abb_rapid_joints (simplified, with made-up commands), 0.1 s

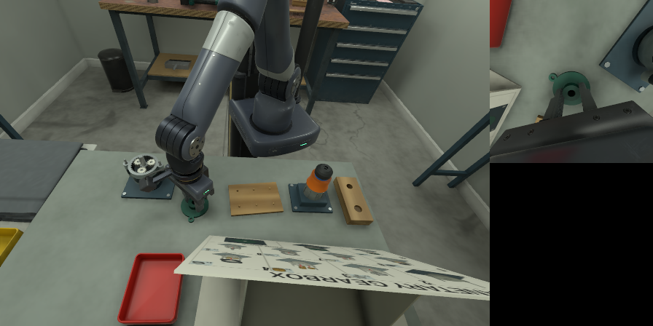R joints 53 38 92 0 50 9, 324 -351 19, 0 0 -100, -88 -47 0, 31. Torso joints 482. Base. Camera 639 -370 522, -60 29 -75, 36 93 7
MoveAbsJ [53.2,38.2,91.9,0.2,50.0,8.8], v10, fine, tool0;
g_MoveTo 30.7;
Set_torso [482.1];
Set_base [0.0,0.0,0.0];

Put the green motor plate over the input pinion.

MoveAbsJ [53.2,37.5,91.6,0.2,51.0,8.8], v30, fine, tool0;
g_MoveTo 20.5;
Set_base [0.0,0.1,0.0];
